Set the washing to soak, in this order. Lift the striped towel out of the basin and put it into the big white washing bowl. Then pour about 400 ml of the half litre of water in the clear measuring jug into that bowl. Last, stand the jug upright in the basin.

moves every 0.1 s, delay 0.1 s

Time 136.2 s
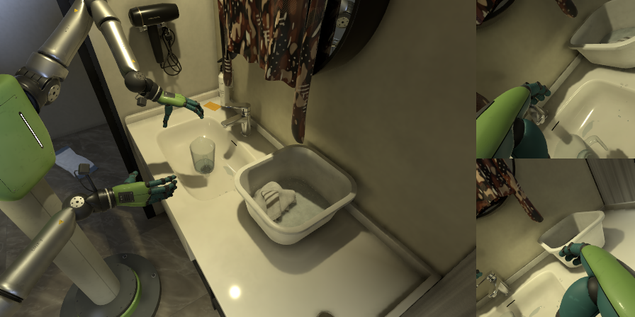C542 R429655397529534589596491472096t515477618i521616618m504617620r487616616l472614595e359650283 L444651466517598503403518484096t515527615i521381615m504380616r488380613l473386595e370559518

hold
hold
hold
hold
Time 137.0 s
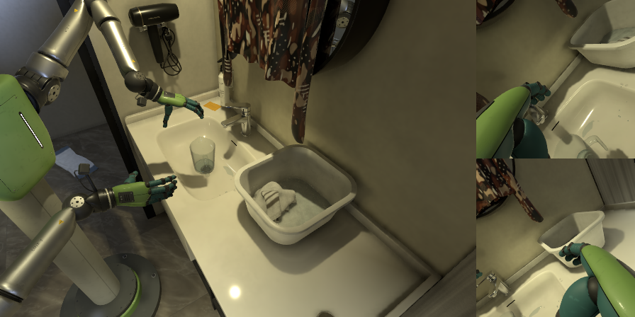C542 R429655397529534589596491472096t515477618i521616618m504617620r487616616l472614595e359650283 L444651466517598503403518484096t515527615i521381615m504380616r488380613l473386595e370559518

hold
hold
hold
hold
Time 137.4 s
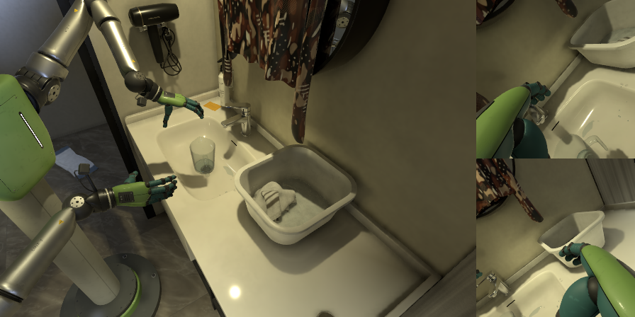C542 R429655397529534589596491472096t515477618i521616618m504617620r487616616l472614595e359650283 L444651466517598503403518484096t515527615i521381615m504380616r488380613l473386595e370559518

hold
hold
hold
hold
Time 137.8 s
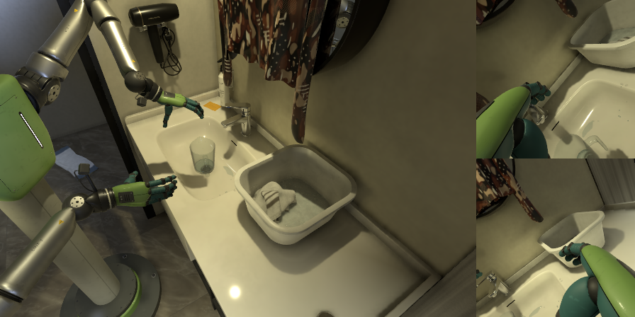C542 R429655397529534589596491472096t515477618i521616618m504617620r487616616l472614595e359650283 L444651466517598503403518484096t515527615i521381615m504380616r488380613l473386595e370559518

hold
hold
hold
hold
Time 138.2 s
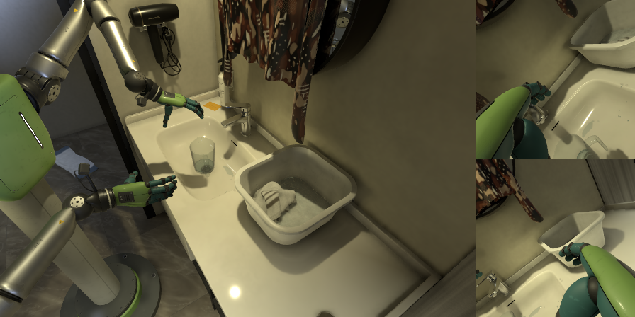C542 R429655397529534589596491472096t515477618i521616618m504617620r487616616l472614595e359650283 L444651466517598503403518484096t515527615i521381615m504380616r488380613l473386595e370559518

hold
hold
hold
hold
